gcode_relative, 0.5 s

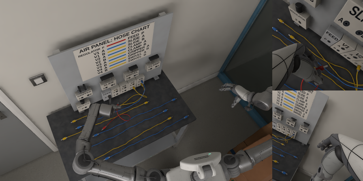R 455 -297 397, 16 24 -96, 94 27 23, 104, tips 9 -10 133, 25 112 135, 6 113 135, -11 113 131. L 621 354 145, 29 -72 -63, -33 -69 64, 0, tips 18 -40 123, 19 -62 124, 7 -48 68, -11 -47 60. Base. Camera -90 383 1598, 49 -11 -87, -17 -98 2

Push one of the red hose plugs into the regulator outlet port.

T1 G91 G1 X0.1 Y0.3 Z0.0
T2 G91 G1 X-16.6 Y111.7 Z-16.9 A-8.5 B7.3 C15.1 S0.0
T2 M100 (index) -0.4 1.0 -0.5
